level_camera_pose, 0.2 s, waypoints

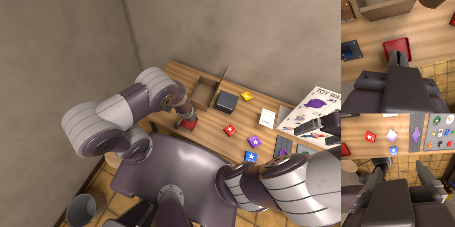R 510 476 138, 0 100 0, 94 0 -35, 94. L 114 737 329, 26 94 22, 64 1 -77, 10. Base. Head 20 64. Camera 1628, 0 90 43, 100 0 0
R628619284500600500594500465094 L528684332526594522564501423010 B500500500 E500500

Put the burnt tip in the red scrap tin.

L530690332525594522564501423000 E499500
